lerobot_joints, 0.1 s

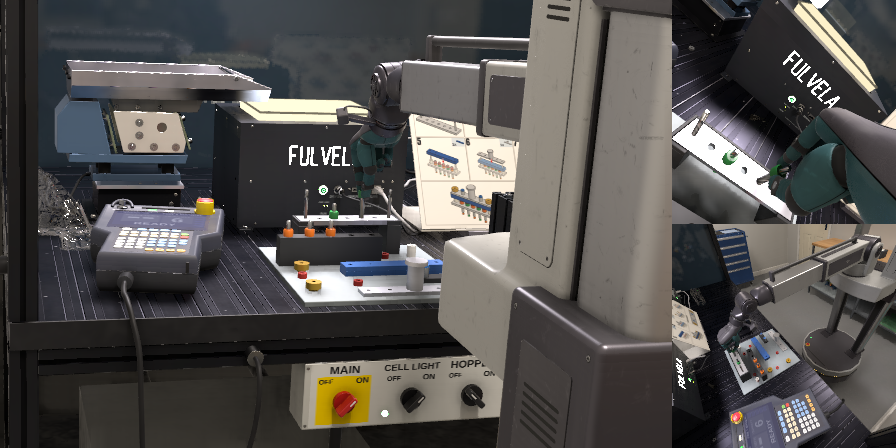R joints -3 86 252 -6 -47 5, 896 44 119, 3 -4 -100, 100 -1 3, 0, tips 15 39 122, 16 63 122, 7 33 70, -8 29 64, -17 31 56. Torso joints 673. Base. Camera -886 638 509, 93 -29 -23, -28 -96 6
{"j1.pos": -3.0, "j2.pos": 85.6, "j3.pos": 252.4, "j4.pos": -5.6, "j5.pos": -47.2, "j6.pos": 5.1, "grip.pos": 0, "thumb_x.pos": 15.2, "thumb_y.pos": 39.0, "thumb_z.pos": 121.8, "index_x.pos": 15.6, "index_y.pos": 63.0, "index_z.pos": 122.3, "middle_x.pos": 7.1, "middle_y.pos": 32.7, "middle_z.pos": 69.9, "ring_x.pos": -7.7, "ring_y.pos": 29.0, "ring_z.pos": 64.0, "little_x.pos": -16.7, "little_y.pos": 31.3, "little_z.pos": 55.9, "t1.pos": 672.7, "forward.pos": 0.0, "left.pos": 0.0, "turn_left.pos": 0.0}

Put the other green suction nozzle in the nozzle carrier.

{"j1.pos": -2.9, "j2.pos": 85.4, "j3.pos": 253.1, "j4.pos": -5.6, "j5.pos": -46.9, "j6.pos": 5.1, "grip.pos": 0, "thumb_x.pos": 20.9, "thumb_y.pos": 71.4, "thumb_z.pos": 103.5, "index_x.pos": 22.5, "index_y.pos": 27.7, "index_z.pos": 107.4, "middle_x.pos": 7.0, "middle_y.pos": 32.9, "middle_z.pos": 69.3, "ring_x.pos": -7.9, "ring_y.pos": 29.3, "ring_z.pos": 62.8, "little_x.pos": -16.5, "little_y.pos": 30.9, "little_z.pos": 57.5, "t1.pos": 672.8, "forward.pos": 0.1, "left.pos": 0.2, "turn_left.pos": 0.0}
